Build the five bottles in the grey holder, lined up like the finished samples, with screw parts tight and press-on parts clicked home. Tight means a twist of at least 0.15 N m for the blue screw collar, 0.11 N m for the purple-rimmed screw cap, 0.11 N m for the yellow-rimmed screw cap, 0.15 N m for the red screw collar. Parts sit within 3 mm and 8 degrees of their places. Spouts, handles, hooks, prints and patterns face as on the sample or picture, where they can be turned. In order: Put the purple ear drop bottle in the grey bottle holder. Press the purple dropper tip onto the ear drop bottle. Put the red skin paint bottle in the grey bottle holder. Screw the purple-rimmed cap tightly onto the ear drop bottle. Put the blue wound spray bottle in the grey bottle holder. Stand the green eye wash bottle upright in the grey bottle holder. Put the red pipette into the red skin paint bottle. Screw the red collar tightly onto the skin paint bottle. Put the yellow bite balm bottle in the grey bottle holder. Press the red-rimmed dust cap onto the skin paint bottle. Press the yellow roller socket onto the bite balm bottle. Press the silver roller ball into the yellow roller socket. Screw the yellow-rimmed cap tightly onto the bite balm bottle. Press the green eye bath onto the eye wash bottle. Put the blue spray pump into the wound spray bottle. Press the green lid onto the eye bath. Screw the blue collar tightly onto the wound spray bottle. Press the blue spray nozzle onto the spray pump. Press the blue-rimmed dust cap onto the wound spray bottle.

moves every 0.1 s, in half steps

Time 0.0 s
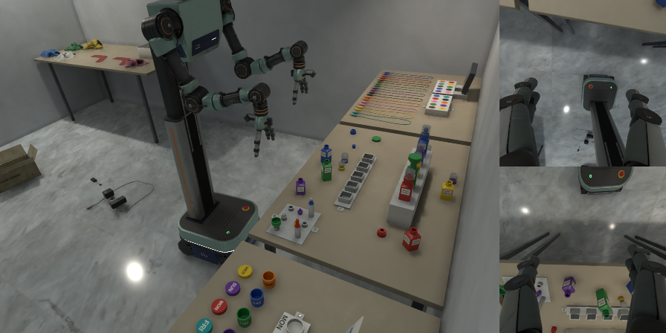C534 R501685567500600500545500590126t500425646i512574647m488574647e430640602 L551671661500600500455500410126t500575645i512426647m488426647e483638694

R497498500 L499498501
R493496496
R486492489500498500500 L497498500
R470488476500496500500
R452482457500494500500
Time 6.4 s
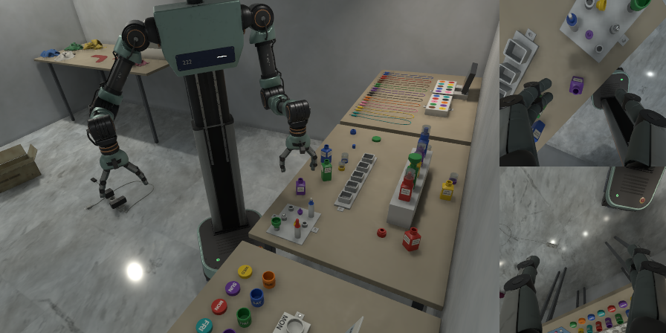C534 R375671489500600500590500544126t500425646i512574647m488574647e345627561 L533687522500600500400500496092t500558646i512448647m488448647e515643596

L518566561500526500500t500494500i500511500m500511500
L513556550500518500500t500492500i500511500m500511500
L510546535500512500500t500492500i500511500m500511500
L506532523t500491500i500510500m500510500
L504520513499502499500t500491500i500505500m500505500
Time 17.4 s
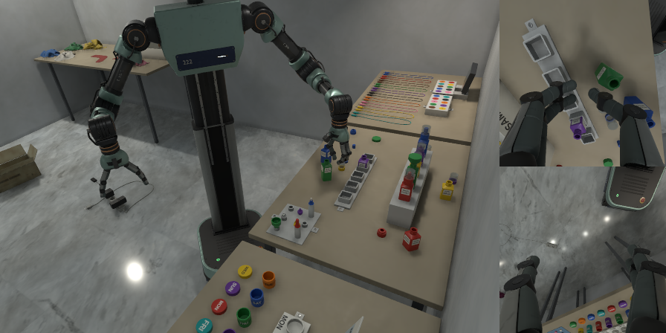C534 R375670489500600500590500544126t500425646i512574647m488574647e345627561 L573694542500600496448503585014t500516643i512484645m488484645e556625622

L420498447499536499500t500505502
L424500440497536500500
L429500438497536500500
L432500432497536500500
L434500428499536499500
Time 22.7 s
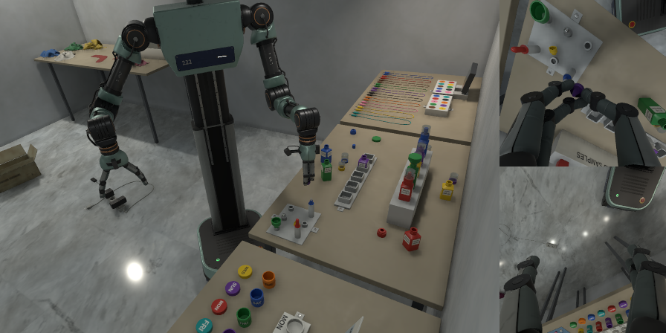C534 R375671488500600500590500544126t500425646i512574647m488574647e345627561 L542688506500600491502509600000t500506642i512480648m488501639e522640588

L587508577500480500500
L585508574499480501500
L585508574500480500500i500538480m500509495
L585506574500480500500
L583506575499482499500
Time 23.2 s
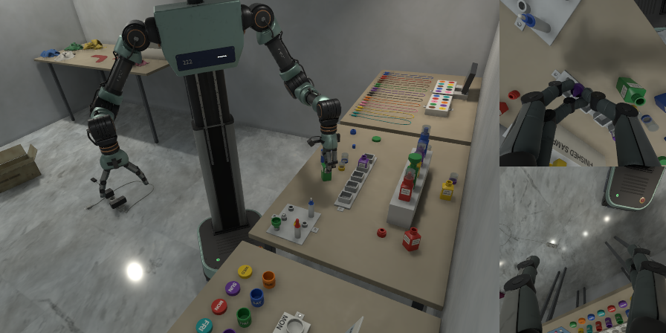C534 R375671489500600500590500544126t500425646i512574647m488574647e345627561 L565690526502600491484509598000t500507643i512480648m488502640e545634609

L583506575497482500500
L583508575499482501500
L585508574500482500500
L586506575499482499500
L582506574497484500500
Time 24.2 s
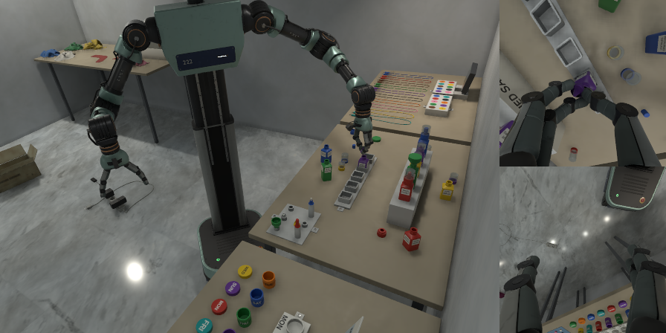C534 R375670489500600500590500544126t500425646i512574647m488574647e345627561 L606696562505599489459512591000t500507643i512480648m488502640e572602633

L514516514
hold
L499502504
hold
hold
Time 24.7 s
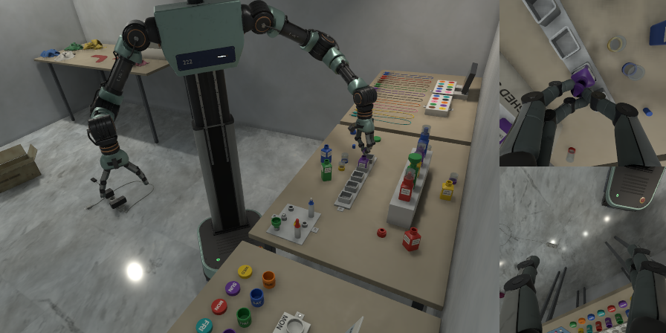C534 R375671489500600500590500544126t500425646i512574647m488574647e345627561 L608698564505599489459512590000t500507643i512480648m488502640e572604632

Lt500476487i500539478m500509495
hold
hold
hold
L497496500t500477487
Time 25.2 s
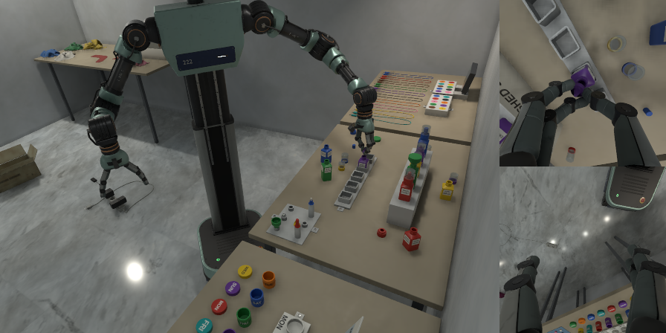C534 R375670489500600500590500544126t500425646i512574647m488574647e345627561 L608698564505599489459512590000t500507644i512481648m488503640e572604632

Lt500479488i500537479m500507496
L497498500t500480489i500537480
Lt500480490i500536481m500506497
Lt500481490
Li500535481m500505497
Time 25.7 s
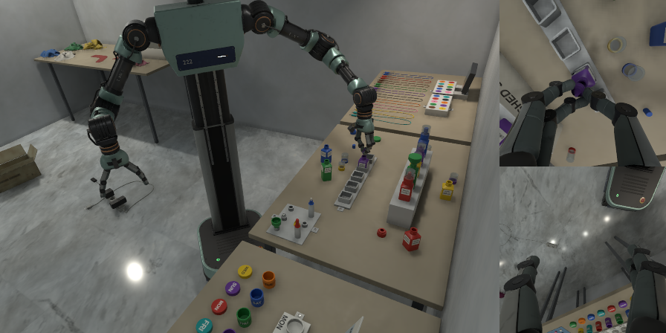C534 R375670489500600500590500544126t500425646i512574647m488574647e345627561 L608698564505599489459512590000t500508644i512481647m488503640e572604632

L499500504499500501500t500482491i500532484m500504498
L499504507499500504500t500483492i500530485m500503498
L499508507t500484492i500531484
L499514504497500503500t500485493i500530485m500502499
L499518504t500485493i500528486m500501499
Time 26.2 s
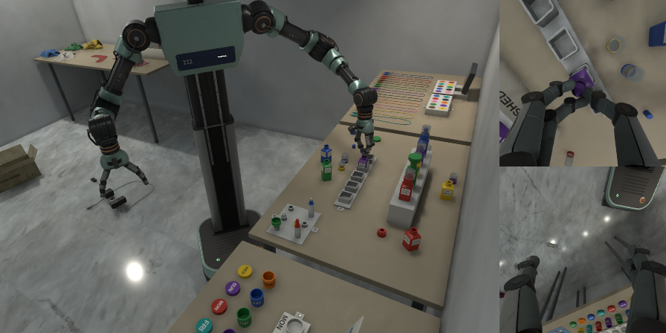C534 R375670489500600500590500544126t500425646i512574647m488574647e345627561 L608701565503599488459512590000t500509645i512482647m488502641e571605632

L500520503t500486493i500529486
L497522503i500528487
L497526503t500484492i500530485
L499528501501500501500t500480490i500532484m500503499
L499530504t500472482i500529488m500505497
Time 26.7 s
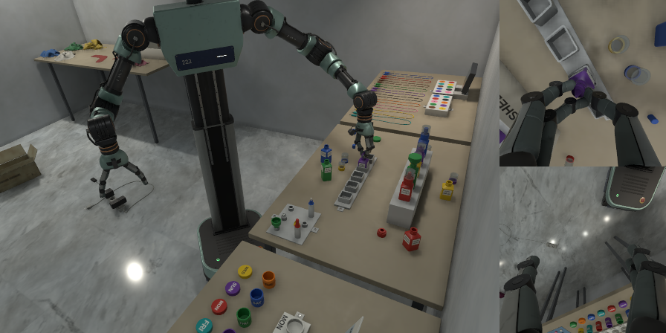C534 R375671489500600500590500544126t500425646i512574647m488574647e345627561 L608703564503599487459513590000t500509644i512482646m488504639e569609631

L497530506t500470480i500532486m500507496
Lt500470479
Lt500471481i500534485m500507497
hold
hold
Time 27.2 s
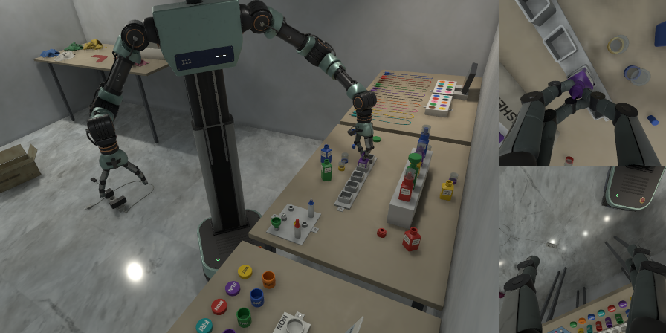C534 R374671489500600500590500544126t500425646i512574647m488574647e345627561 L608704565503599487459513590000t500506642i512480647m488505638e568610631

L500518503t500467475i500540480m500512494
L500510503t500473482i500532486m500510495
L500504500t500490495i500512497m500503498
L501500499t500501500i500500501m500499500
L500500500t500502500i500499500m500498500
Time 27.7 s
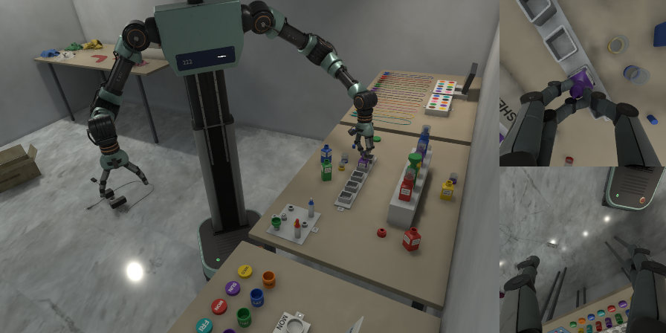C534 R375670489500600500590500544126t500425646i512574647m488574647e345627561 L608704564502599487459512590000t500508643i512478648m488504638e569609631

Lt500503500i500498499m500496500
L499500501t500503500i500497499m500495501
Lt500508502i500497499m500486505
Lt500510503i500498499m500482508
Lt500509503m500479509
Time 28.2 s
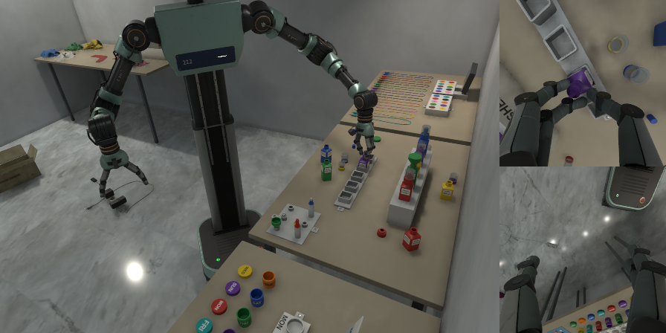C534 R375670489500600500590500544126t500425646i512574647m488574647e345627561 L608704565502599488459512590011t500515644i512473648m488500638e569608631

Lt500505501i500502498m500476509
Lt500503501i500504498m500474509
L497494494507500501500i500507498m500472509
L499486490514500503500i500509498m500474507
L500478492517500503500t500501500i500505500m500497501
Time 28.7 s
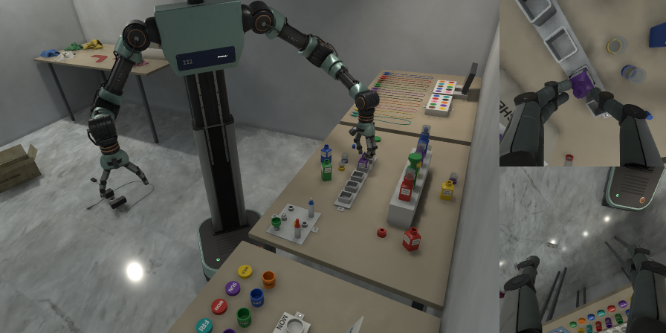C534 R375670489500600500590500544126t500425646i512574647m488574647e345627561 L608702564501600493458507591029t500520646i512476646m488471649e569610629

L499478496516500504500i500504501m500508498
L497484500510500501500m500511498
Lm500507498
hold
Lt500496500i500504500m500506499
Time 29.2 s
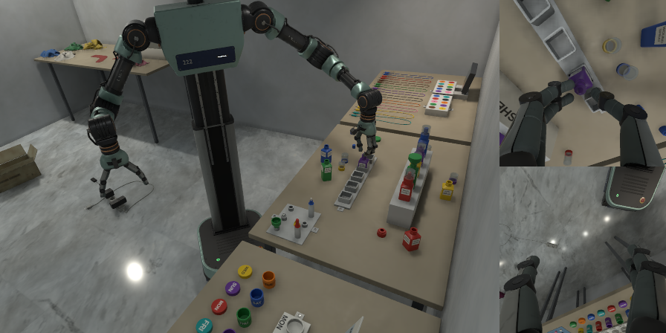C534 R375670489500600500590500544126t500425646i512574647m488574647e345627561 L608699563500600500458500591024t500521646i512480647m488480647e569611626

Lt500495500i500505500
Lt500495500i500505500m500505500
Lt500495500i500505500m500505500
Lt500495500i500505500m500504500
L499498501t500496500i500505500m500505500
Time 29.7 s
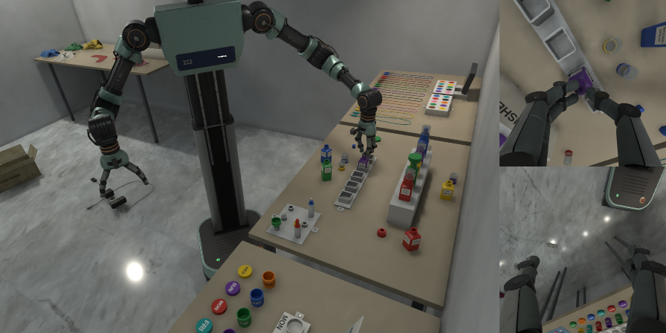C534 R375670489500600500590500544126t500425646i512574647m488574647e345627561 L608699563500600500458500591008t500513646i512487647m488487646e569611626

Lt500495498i500504499m500504499
Lt500483492i500513494m500513495
Lt500500501i500501500m500501500
Lt500504502
hold
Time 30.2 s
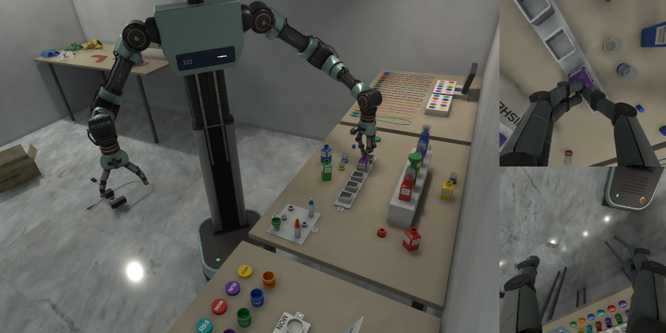C534 R375670489500600500590500544126t500425646i512574647m488574647e345627561 L608699563500600500458500591000t500509645i512492646m488491646e569611625

L499504501
L499510501
L499518501
L499528504i500498501
L497532506i500496502m500497502
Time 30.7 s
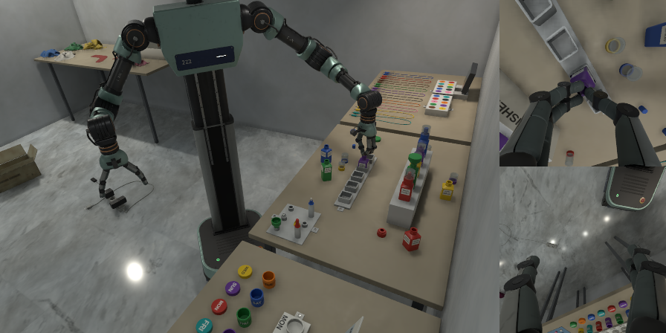C534 R374671489500600500590500544126t500425646i512574647m488574647e345627561 L608700562501600499459501591000t500512645i512494644m488494644e568613624

L496534507i500494503m500495503
L497536508t500494498i500498502m500498502
L497534508501500504500t500486494i500504499m500504499
Lt500478489i500511496m500511496
Lt500474485i500515493m500515493
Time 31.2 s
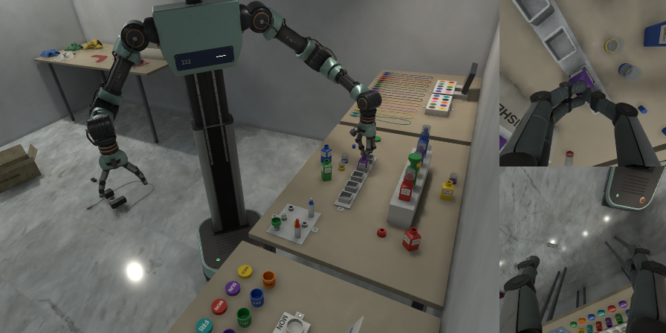C534 R374671489500600500590500544126t500425646i512574647m488574647e345627561 L608701563501600500459500591000t500507643i512497642m488497642e567614623

L499530504t500478487i500512495m500512495
L503516497t500489494i500505498m500502499
L501500496t500503501i500494503m500490504
L497472494t500521505i500479505m500475506
L484450493500504500500t500531505i500470505m500468506
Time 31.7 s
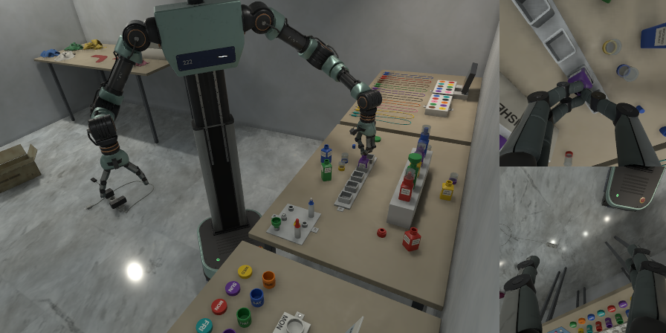C534 R375671489500600500590500544126t500425646i512574647m488574647e345627561 L608700563499600500459499591000t500506642i512493643m488496642e569611625

L448454490500512500500t500529504i500473503m500470504
L411474487499518499500
L395490483499524499500
L395498480500526500500
L402500479500524503500
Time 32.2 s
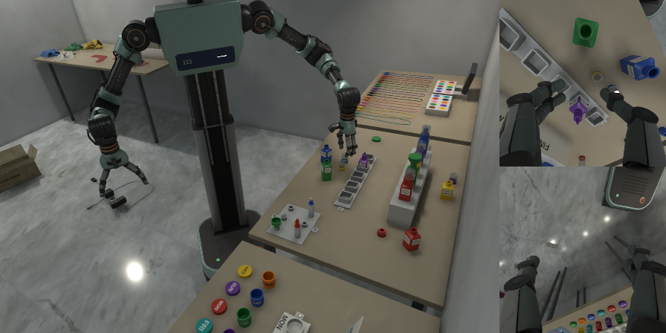C534 R375670489500600500590500544126t500425646i512574647m488574647e345627561 L584694558500600500477500597051t500535646i512467646m488467646e567611631

L408502479500524503500
L422502481500518500500
L438502489500512500500
L456500493
L473500496
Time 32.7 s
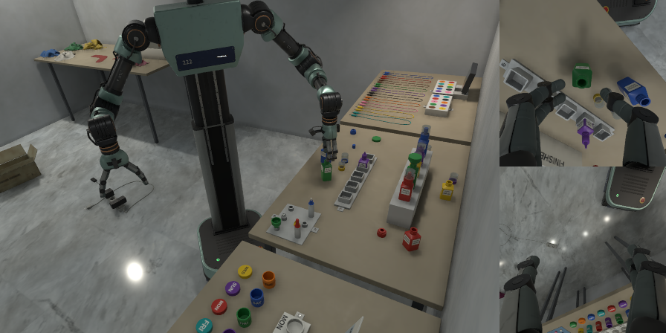C534 R375670489500600500590500544126t500425646i512574647m488574647e345627561 L567694553500600500490500599051t500535646i512466646m488466646e557622631

hold
hold
hold
L499498501
hold
hold
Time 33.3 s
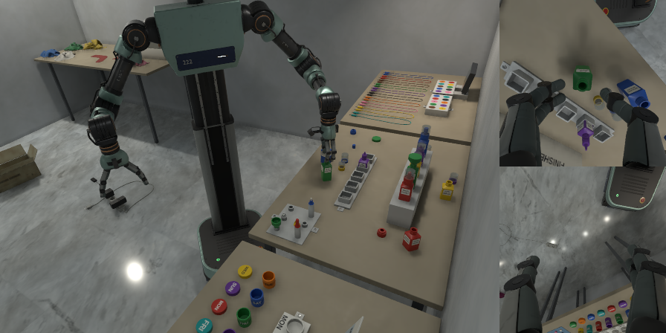C534 R375670489500600500590500544126t500425646i512574647m488574647e345627561 L566694553500600500489500599051t500535646i512466646m488466646e556623631

L500506503
L500516503
L499532501499502499500
L500544500
L499546501500500500500
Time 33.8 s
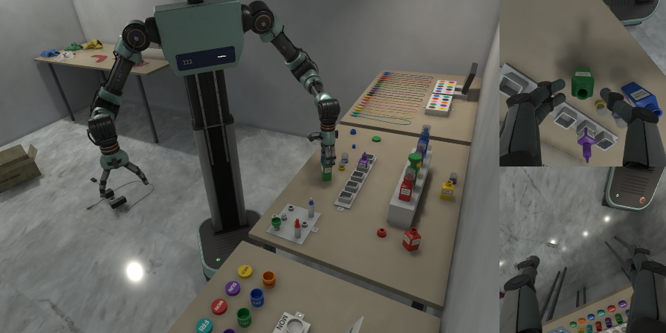C534 R375670489500600500590500544126t500425646i512574647m488574647e345627561 L566701553500600500490500600051t500535646i512466646m488466646e551627630

L499540501t500496500i500504500m500504500
L500526503t500488500i500512500m500512500
L500516503t500488500
Lt500497499i500502500m500502500
L499502501t500491497i500506498m500506498
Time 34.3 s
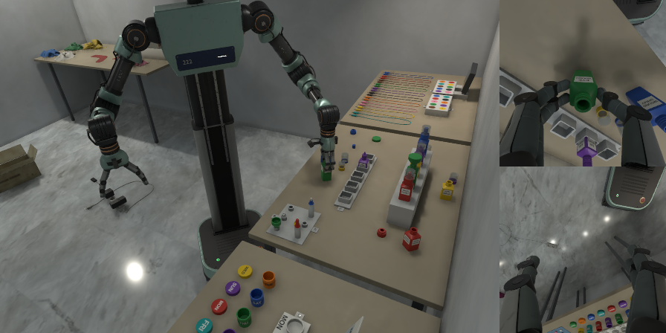C534 R375670489500600500590500544126t500425646i512574647m488574647e345627561 L566708553500600500490500599036t500527646i512474647m488474647e547630628

Lt500483494i500512497m500512497
Lt500479492i500516495m500516495
Lt500480493
Lt500479492i500516495m500516495
Lt500480493
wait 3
L501500501
L503500503
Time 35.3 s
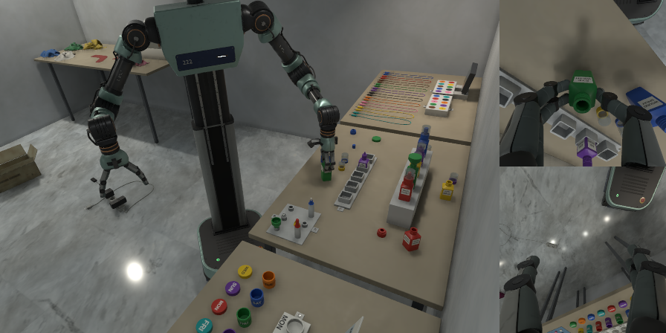C534 R375671489500600500590500544126t500425646i512574647m488574647e345627561 L566708553500600500490500599032t500525645i512475646m488475646e547630628

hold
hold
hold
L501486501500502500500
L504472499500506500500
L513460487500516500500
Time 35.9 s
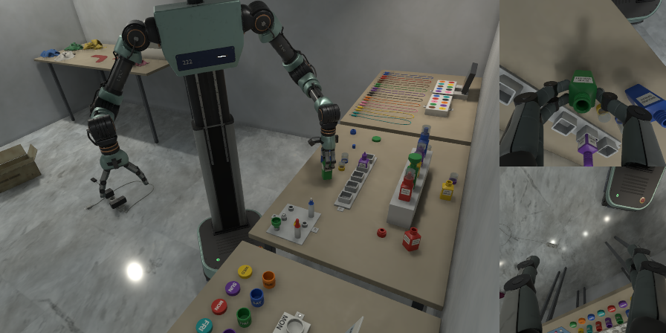C534 R375671489500600500590500544126t500425646i512574647m488574647e345627561 L567705553500600500492500600032t500525645i512475646m488475646e549629629

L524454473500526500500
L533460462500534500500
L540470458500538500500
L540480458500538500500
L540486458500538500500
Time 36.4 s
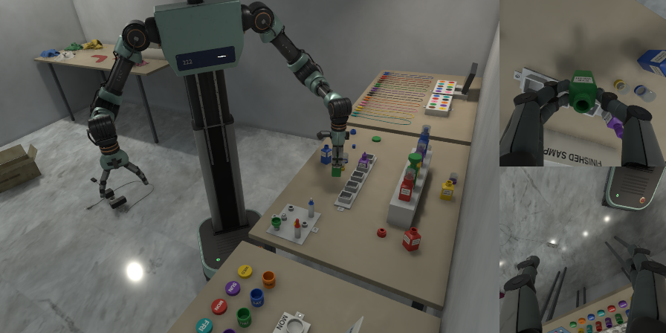C534 R375671489500600500590500544126t500425646i512574647m488574647e345627561 L575697544500600500519500598032t500525645i512475646m488475646e554627619

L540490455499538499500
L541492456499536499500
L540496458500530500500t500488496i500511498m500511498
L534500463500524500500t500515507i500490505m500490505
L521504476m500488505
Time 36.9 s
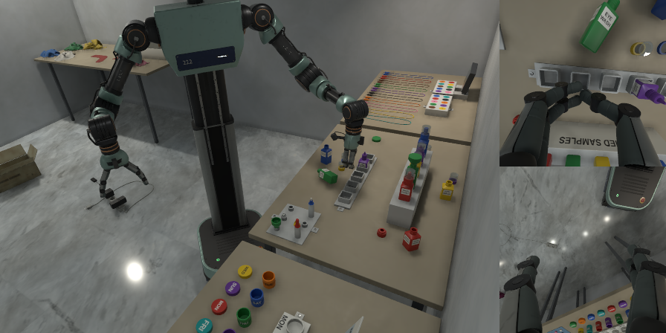C534 R375671489500600500590500544126t500425646i512574647m488574647e345627561 L587695531499600500550500586000t500506640i512490643m488490643e554628603

L507502493499504499500
hold
hold
L499498501t500506500i500494500m500494500
Lt500513500i500487500m500487500
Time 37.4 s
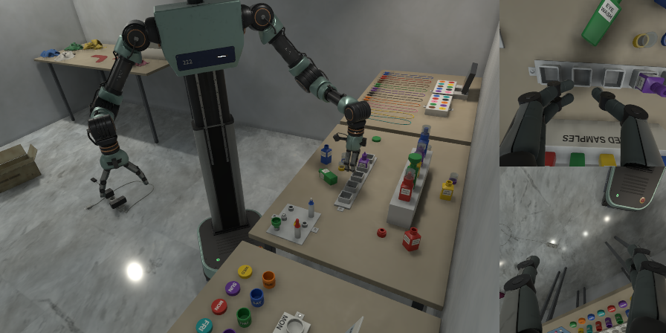C534 R375670489500600500590500544126t500425646i512574647m488574647e345627561 L588696530500600500552500585026t500522646i512479647m488479646e554628602

hold
hold
Lm500496500
hold
hold
L500498503
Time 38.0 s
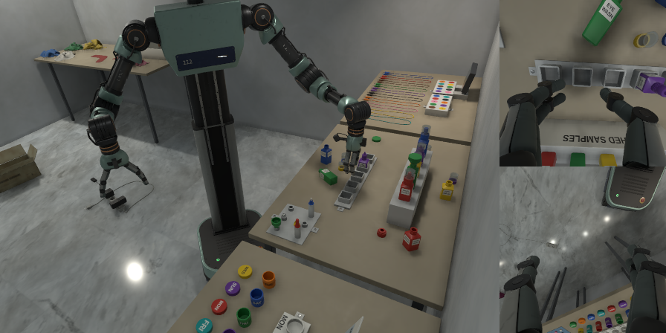C534 R375671489500600500590500544126t500425646i512574647m488574647e345627561 L588696530500600500552500585051t500535646i512466647m488466647e554628602

hold
hold
L492498491
L480496480
L465494462
L451494442
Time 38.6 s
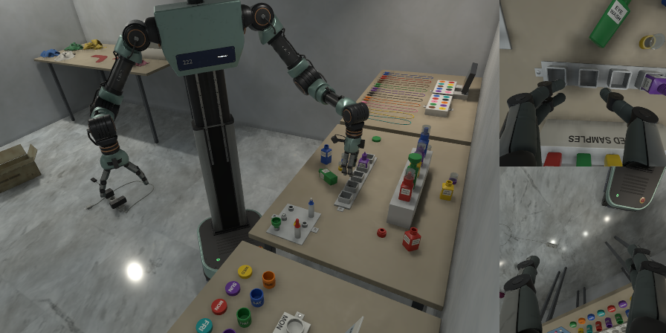C534 R375670489500600500590500544126t500425646i512574647m488574647e345627561 L585696527500600500552500585051t500535646i512466647m488466647e551629598

L442496431
L439494428
L445494436
L458494452
L472496469
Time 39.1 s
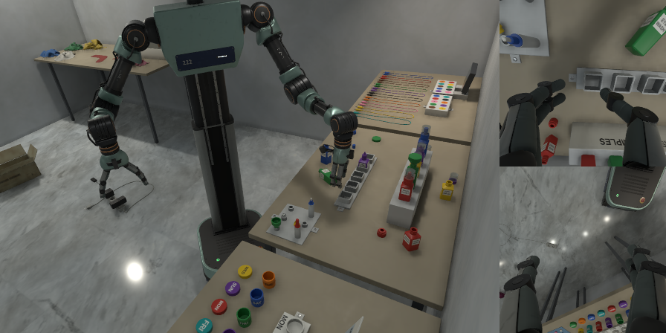C534 R375671488500600500590500544126t500425646i512574647m488574647e345627561 L571695509500600500552500586051t500535646i512466647m488466647e540631582

L482496482
L493498493
hold
hold
hold
B501502499
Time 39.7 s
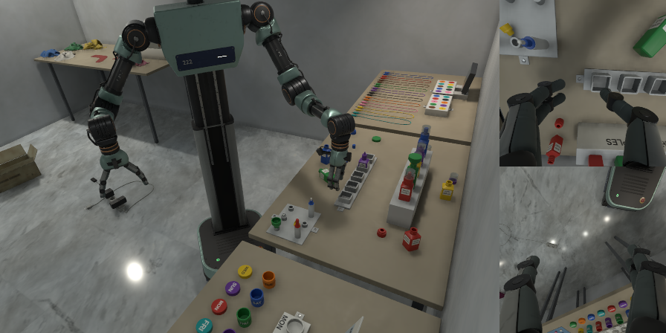C534 R375671489500600500590500544126t500425646i512574647m488574647e345627561 L567695505500600500552500585051t500535646i512466647m488466647e538631579

B505510494
B511520488
B518531482
B523540476
B528548472
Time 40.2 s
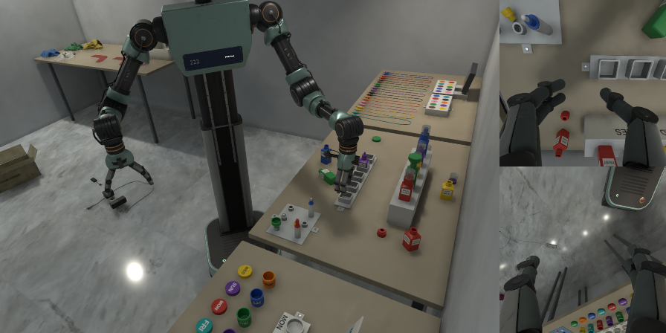C534 R381671489500600500592500540126t500425646i512574647m488574647e357627562 L574694495500600500556500583051t500535646i512466647m488466647e550631570

B530553469
B532556467
B533556466
B533555466
B531552467
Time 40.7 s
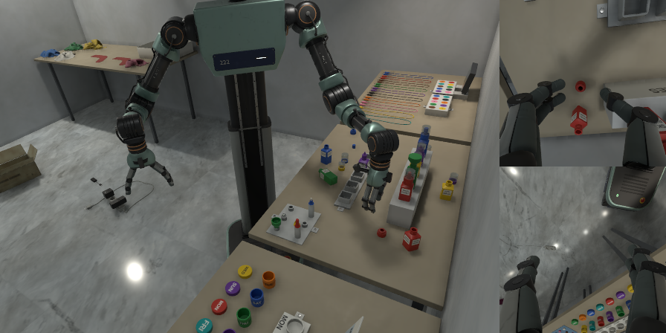C534 R400670487500600500596500528126t500425646i512574647m488574647e383627563 L593695469500600500566500575051t500535646i512466647m488466647e576631547

B528547471
B524542475
B519534480
B514525485
B508513492
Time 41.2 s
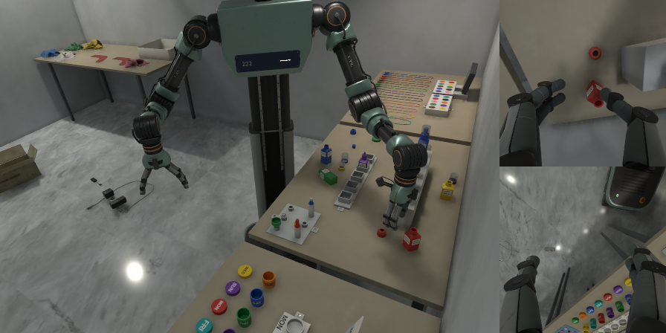C534 R413670483499600500598501520126t500425646i512574647m488574647e402627562 L603695450500600500572500569051t500535646i512466647m488466647e593631529

hold
hold
hold
hold
hold
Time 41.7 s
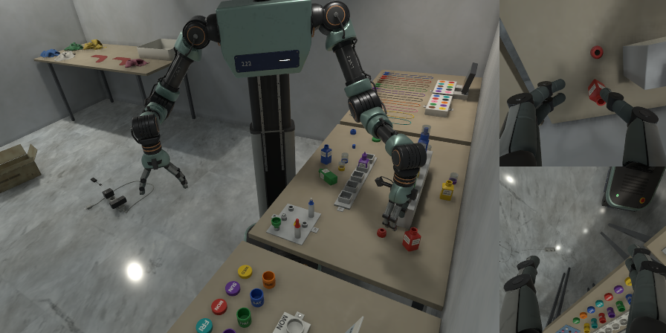C534 R412671484500600500598500519126t500425646i512574647m488574647e402627561 L602694449500600500573500569051t500535646i512466647m488466647e594631528

hold
hold
hold
hold
hold
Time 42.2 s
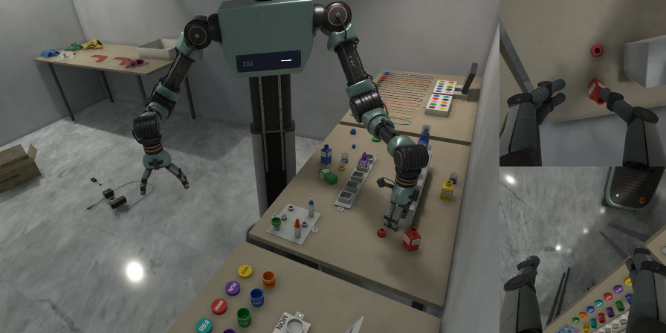C534 R413671483500600500598500519126t500425646i512574647m488574647e403627561 L603695449500600500573500569051t500535646i512466647m488466647e594631528

L510502501500508500500
L524506501500520500500
L537508500500538500500
L545510500500552500500
L547510502500550500500
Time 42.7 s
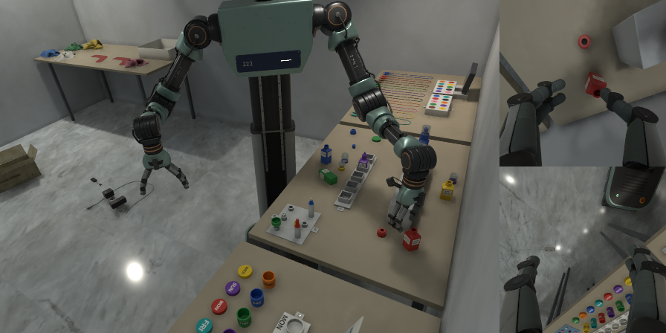C534 R413671483500600500598500519126t500425646i512574647m488574647e403627561 L610697449500600500588500548051t500535646i512466647m488466647e597629527

L541510504500542500500
L533508501500530500500
L521504501500518500500
L510500501
L503498503499502499500
